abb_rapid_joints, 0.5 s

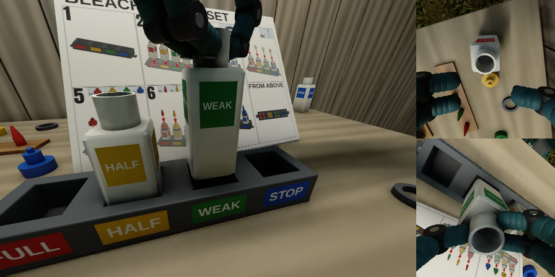R joints 136 49 -83 124 113 -76 -40, 326 -3 155, -3 5 -100, -79 61 5, 21, tips 0 -21 129, 12 17 131, -12 18 131. L joints 114 87 -84 46 -79 100 -19, 525 603 178, -4 0 -100, 100 -7 -4, 44, tips 0 31 129, 12 -30 130, -12 -30 130. Torso joints 390. Base. Head 0 25. Camera 188 0 148, 91 0 -42, 0 -100 0
T_ROB_R: MoveAbsJ [135.8,48.8,-82.8,124.0,113.2,-76.3,-40.2], vmax, fine, tool0;
T_ROB_R: g_MoveTo 21.1;
T_ROB_R: Set_thumb [0.0,-20.8,129.2];
T_ROB_R: Set_index [11.5,17.1,130.5];
T_ROB_R: Set_middle [-11.5,17.8,130.8];
T_ROB_L: MoveAbsJ [113.5,87.2,-83.8,45.8,-79.4,100.1,-19.3], vmax, fine, tool0;
T_ROB_L: g_MoveTo 44.0;
T_ROB_L: Set_thumb [0.0,31.3,129.3];
T_ROB_L: Set_index [11.5,-29.8,130.2];
T_ROB_L: Set_middle [-11.5,-29.8,130.2];
Set_torso [389.7];
Set_base [0.0,0.0,0.0];
Set_head [0.0,24.5];

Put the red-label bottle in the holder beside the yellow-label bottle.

T_ROB_R: MoveAbsJ [133.8,47.8,-86.2,125.7,108.9,-73.0,-38.8], vmax, fine, tool0;
T_ROB_R: g_MoveTo 6.3;
T_ROB_R: Set_thumb [0.0,-13.7,126.4];
T_ROB_R: Set_index [11.5,10.7,127.6];
T_ROB_R: Set_middle [-11.5,11.4,128.1];
T_ROB_L: MoveAbsJ [105.1,88.3,-84.1,49.6,-75.8,91.9,-18.7], vmax, fine, tool0;
T_ROB_L: g_MoveTo 31.7;
T_ROB_L: Set_thumb [0.0,25.2,129.4];
T_ROB_L: Set_index [11.5,-22.1,130.2];
T_ROB_L: Set_middle [-11.5,-22.1,130.2];
Set_base [0.0,-0.1,0.0];
